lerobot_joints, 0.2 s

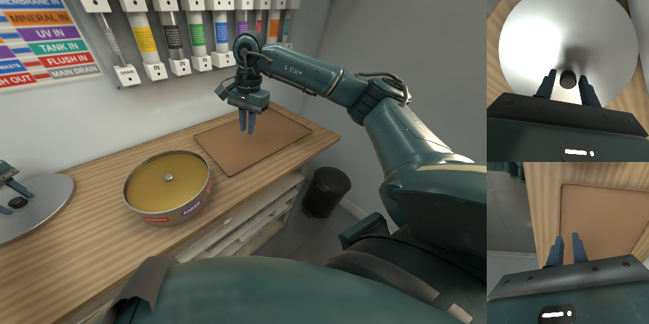R joints 90 46 -74 93 -89 105 108, 492 -240 972, 0 1 -100, 88 48 0, 18. L joints 92 33 -113 27 -70 81 -134, 613 435 848, -1 0 -100, 80 -60 0, 44. Torso joints 320. Base. Head -26 44. Camera 103 -36 1252, 64 -31 -70, -44 -90 0
{"right_j1.pos": 89.6, "right_j2.pos": 45.9, "right_j3.pos": -74.2, "right_j4.pos": 92.7, "right_j5.pos": -89.4, "right_j6.pos": 105.2, "right_j7.pos": 108.4, "right_grip.pos": 16, "left_j1.pos": 91.5, "left_j2.pos": 32.6, "left_j3.pos": -112.9, "left_j4.pos": 27.4, "left_j5.pos": -69.6, "left_j6.pos": 81.5, "left_j7.pos": -134.2, "left_grip.pos": 40, "t1.pos": 320.5, "forward.pos": 0.0, "left.pos": 0.0, "turn_left.pos": 0.0, "pan.pos": -26.1, "tilt.pos": 44.2}

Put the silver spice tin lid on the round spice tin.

{"right_j1.pos": 89.6, "right_j2.pos": 45.9, "right_j3.pos": -74.2, "right_j4.pos": 92.7, "right_j5.pos": -89.4, "right_j6.pos": 105.2, "right_j7.pos": 108.4, "right_grip.pos": 16, "left_j1.pos": 91.5, "left_j2.pos": 32.6, "left_j3.pos": -112.9, "left_j4.pos": 27.4, "left_j5.pos": -69.5, "left_j6.pos": 81.5, "left_j7.pos": -134.2, "left_grip.pos": 18, "t1.pos": 320.5, "forward.pos": 0.0, "left.pos": -0.2, "turn_left.pos": 0.0, "pan.pos": -26.1, "tilt.pos": 44.2}
